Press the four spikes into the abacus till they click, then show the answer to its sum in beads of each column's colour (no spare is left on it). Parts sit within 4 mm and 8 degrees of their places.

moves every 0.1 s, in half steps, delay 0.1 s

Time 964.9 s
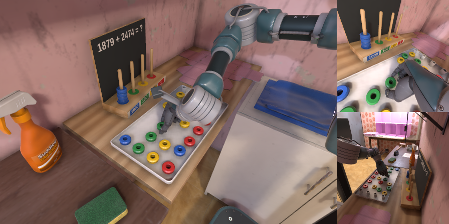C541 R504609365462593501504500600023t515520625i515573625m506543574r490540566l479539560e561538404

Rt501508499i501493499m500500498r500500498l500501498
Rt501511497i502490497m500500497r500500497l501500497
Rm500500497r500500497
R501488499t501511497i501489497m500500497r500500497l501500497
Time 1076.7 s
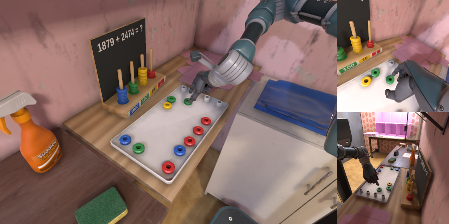C541 R531598392463593504510500599027t515518624i515577626m506543574r490540566l479539559e590524425

R552512420500502500500e427488464
R539508439e434482463
R524506464e460490477
R512502484e483496491
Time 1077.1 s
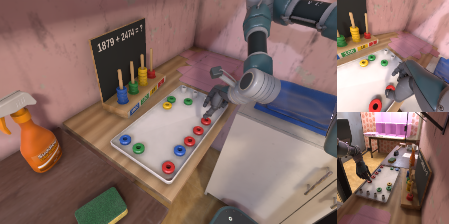C541 R542600376462593505512500599027t515518624i515577626m506543574r490540566l479539559e576524418

Re497498497
hold
hold
hold
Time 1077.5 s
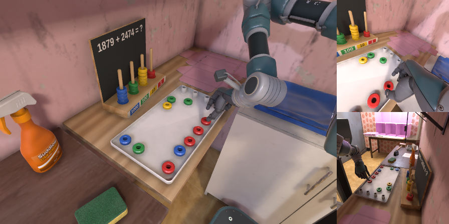C541 R543601374463593504512500599027t515518624i515577626m506543574r490540566l479539559e574524417

hold
hold
R500500497
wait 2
R500518497500508500500
R500534497500512500500
R500542497500510500500
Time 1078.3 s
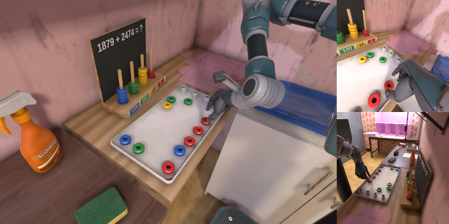C541 R543603374463593505515500599027t515518624i515577626m506543574r490540566l479539559e574525417

R500534497
R502520496
R500506497
hold
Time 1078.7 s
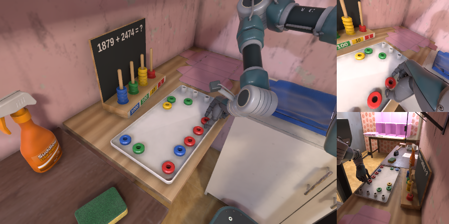C541 R543609374463593506518500598027t515518624i515577626m506543574r490540566l479539559e572531415

hold
Rt500506500i500494500
Rt500511500i500488500
Rt500504499i500495499
Rt499500500i500498500
Rt500502499i501495499
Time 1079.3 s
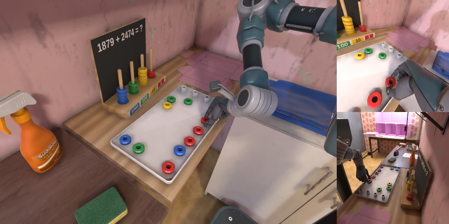C541 R543609374463593506518500598017t515524625i515570626m506543574r490540566l479539559e572531415

Rt500508499i501490499m500500498r500500498l500500498
Rt501512498i501487497m500500497r500500497
Rt501512498m500500497l501500497
R500490497t501512498i501488497m500500497r500500497
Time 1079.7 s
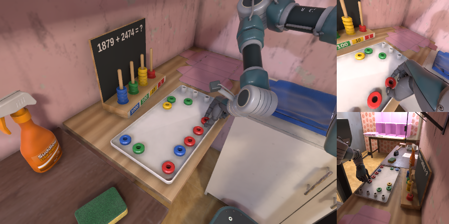C541 R543609374463593506518500598017t515524624i515568626m506543573r490540564l479539558e572531415

R499472499m500500497r500500497l501501497e497468500
R493456507m500500497
R481452520m500500497r500500497l500500498e510426507
R467452541m500500497l500500498
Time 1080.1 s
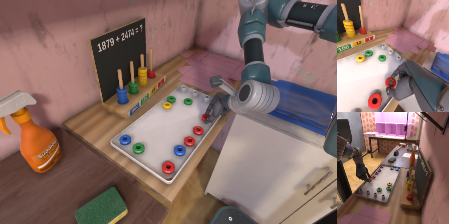C541 R543604375463593507518500598016t515524624i515567625m506544569r490540561l479540555e572525416

R452452560501500499500m500500497r500501497l500500498
R444454573
R441456578m500500497l500501499e560464527
R440456580m500501498r499501498l500501499
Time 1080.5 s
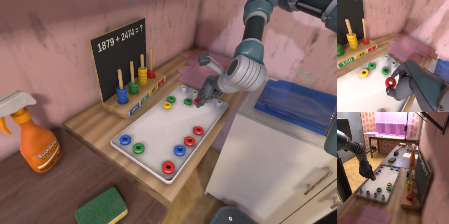C541 R534595386464593507518500598016t515524624i515567625m506544565r491541558l479540552e580511419

R440458580
R437458579501498501500
R438460581m500501499r500502499l500501499
R440460580
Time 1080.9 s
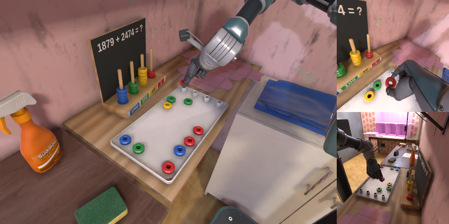C541 R521586403464593506517500598017t515524624i515567625m506544563r490542556l478541551e589506423

R443458580501500499500
R440458580501498499500
R440456580
R444456578501498501500e496488496
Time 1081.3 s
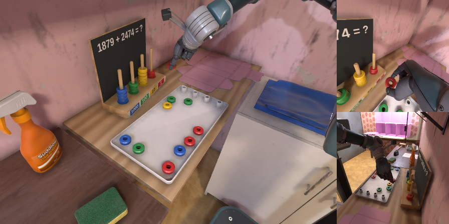C541 R509578420464593506516500599017t515524624i515567625m506545562r490543556l478542551e592503423

R449456574
R456460562501498501500
R468470545
R482480528t500512497
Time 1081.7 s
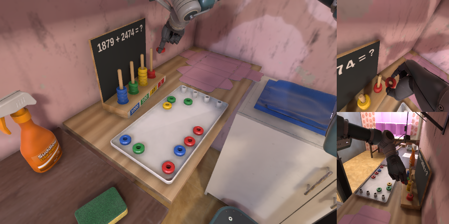C541 R498570435464593506515500599017t515524624i515567625m506545562r490543556l478542551e590501422

R493492510
hold
hold
hold
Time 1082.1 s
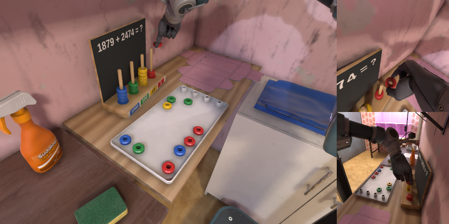C541 R495567439463593506515499599017t514524624i515567625m506545562r490543556l478542551e589501422

hold
hold
R500498497
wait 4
R496500496
R492500494
R489500494
R490500495
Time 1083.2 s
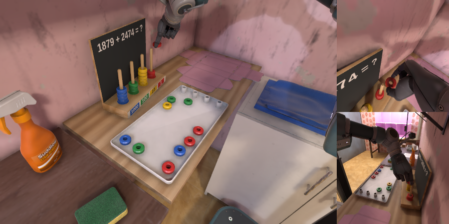C541 R495567439463593506515499599017t514524624i515567625m506545562r490543556l478542551e588501421

R490500495
R490502495
R489500494
R489500494
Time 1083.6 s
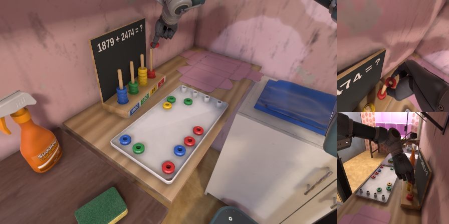C541 R492568439463593506515499599017t514524624i515567625m506545562r490543556l478542551e586502421

R489500494
R492500494
R490500495
R490500495
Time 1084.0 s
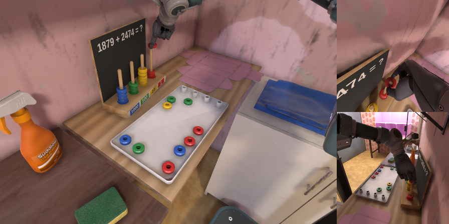C541 R490568438463593506515499599017t514524624i515567625m506545562r490543556l478542551e584502420

R493504495
R499506496
R502508496
R502510496
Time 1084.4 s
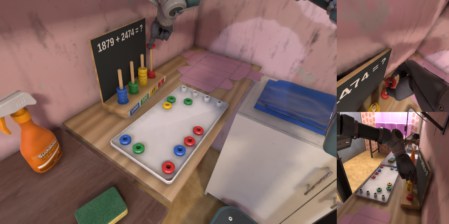C541 R489569438463593506515499599017t514524624i515567625m506545562r490543556l478542551e583503419

R500510497
R500510497
hold
hold
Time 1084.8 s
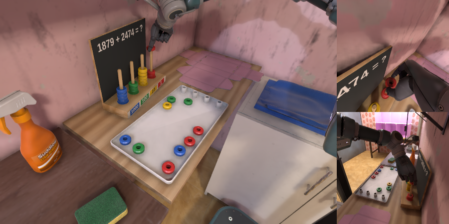C541 R489571438463593506515499599017t514524624i515567625m506545562r490543556l478542551e583504419

hold
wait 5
R502516496
R502538496
R502562496
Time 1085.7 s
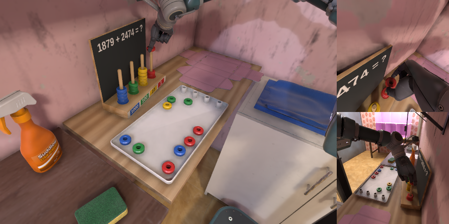C541 R489572438463593506515499599017t514524624i515567625m506545562r490543556l478542551e583505419

R500570497
R500570497
R500562497
R502548496
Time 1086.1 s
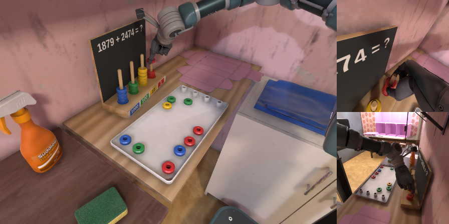C541 R489586438463593506515499599017t514524624i515567625m506545562r490543556l478542551e580512420

R502534496
R500516497
R500506497
hold
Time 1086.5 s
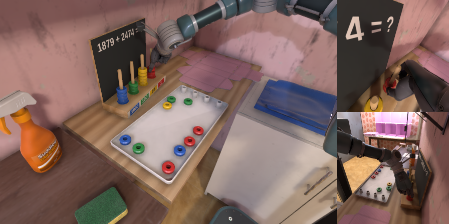C541 R489594437463593506515499599017t514524624i515567625m506545562r490543556l478542551e579516419

hold
R500498497t501509498i502491498
Rt500503499i500497499
Rt500499500i500501500
Rt500499500i500501500
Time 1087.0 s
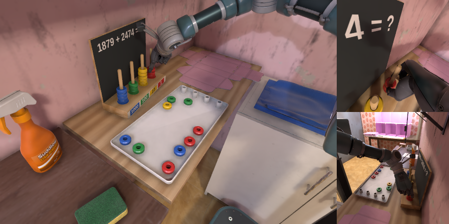C541 R489594437463593506515499599018t514524624i515568625m506545562r490543556l478542551e579516419

Rt500498500i500502500
Rt500498500i500502500
Rt500495500i500506500m500499502r500499501l500499501
Rt501496500i500506500m500499505r500499502
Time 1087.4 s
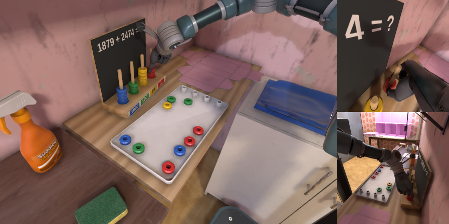C541 R489594437463593506515499599021t514522624i515570625m506545562r490543556l478542551e579516419

Rm500499506r500498506l500499504
Rm500500506r500499504l501499503
R503496497m500500506r500497504l501499506
R519486494m500500505r500499505
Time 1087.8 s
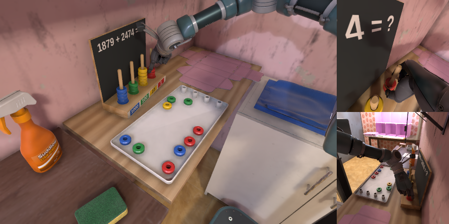C541 R489594437463593506515499599027t515518624i515576625m506544569r490541560l478540554e579516419

R537474490l500499504
R559468481m500500502r500501503l500500502e547464519
R573470471
R585476457r500500501
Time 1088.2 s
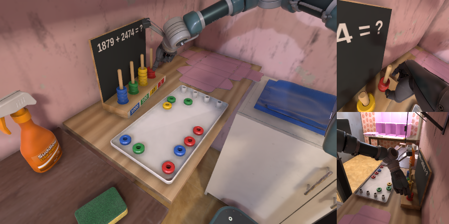C541 R496590436463593506515499599027t515518624i515576625m506544573r490540565l478539559e585512422

R593480447
R593482445
R589484449
R570488458
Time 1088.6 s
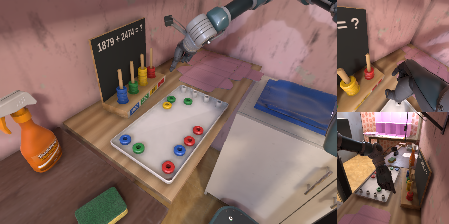C541 R514585427463593506515499599027t515518624i515576625m506544574r490540566l478539559e598506426

R551492470
R525496483
R507498493500498500500
hold
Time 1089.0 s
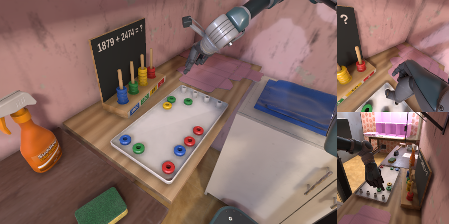C541 R525584421463593506515499599027t515518624i515576625m506544574r490540566l478539559e605505428

hold
hold
hold
hold
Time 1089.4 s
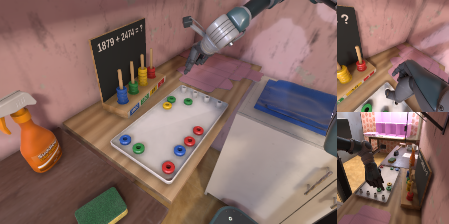C541 R525584421463593506514499599027t515518624i515576625m506544574r490540566l478539559e605505428

hold
hold
hold
hold
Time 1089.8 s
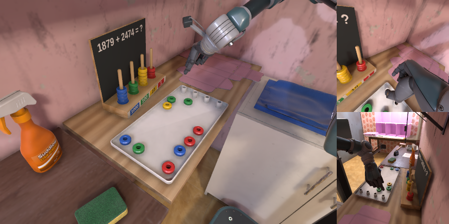C541 R525584421463593506514499599027t515518624i515576625m506544574r490540566l478539559e605505428

hold
hold
hold
hold
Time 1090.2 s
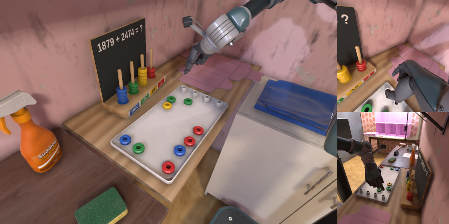C541 R525584421463593506514499599027t515518624i515576625m506544574r490540566l478539559e605505428

done
